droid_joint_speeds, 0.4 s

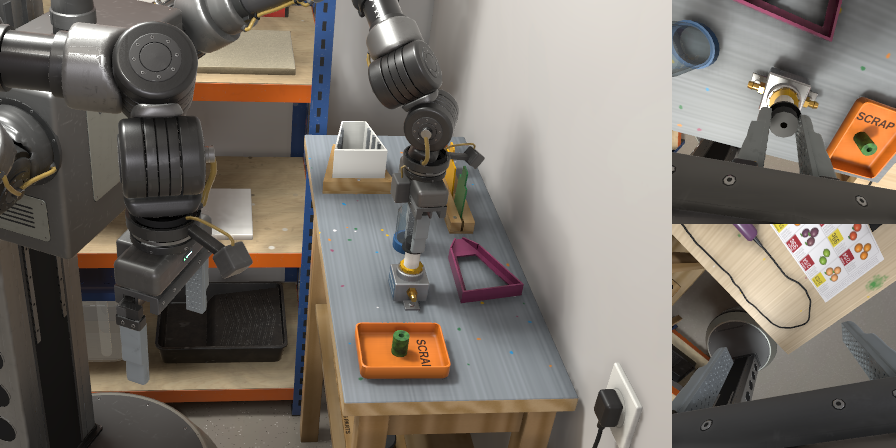R joints -19 142 25 97 -78 47 124, 452 -450 292, 0 0 -100, 0 -100 0, 110. L joints 125 3 -135 87 -49 36 -155, 574 102 104, 0 0 -100, 52 -85 0, 26. Torso joints 648. Base. Camera 829 -1091 926, -26 79 -55, 93 35 7

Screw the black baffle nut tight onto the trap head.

[0.00, 0.00, 0.00, 0.00, 0.00, 0.00, 0.00, 0.00, 0.00, 0.01, 0.00, 0.01, 0.00, -0.01, -0.01, 0.66, 0.000, 0.000, 0.000, 0.000]
